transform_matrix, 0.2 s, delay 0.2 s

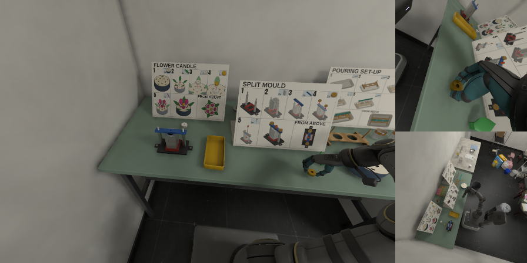R 374 -258 31, 1 -1 -100, 52 86 0, 24, tips 13 20 104, 20 56 106, 5 56 105. Base. Camera 21 164 553, 72 6 -69, 9 -100 0
matrix: -0.857 0.515 0.007 0.374 0.515 0.857 -0.006 -0.258 -0.009 -0.001 -1.000 0.031; gripper: 0.024; thumb: 0.013 0.020 0.104; index: 0.020 0.056 0.106; middle: 0.005 0.056 0.105
base: 0.000 0.000 0.000

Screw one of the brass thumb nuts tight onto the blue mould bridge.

matrix: -0.838 0.516 0.177 0.389 0.505 0.857 -0.105 -0.209 -0.206 0.002 -0.978 0.110; gripper: 0.008; thumb: 0.014 0.033 0.101; index: 0.019 0.049 0.104; middle: 0.005 0.051 0.103
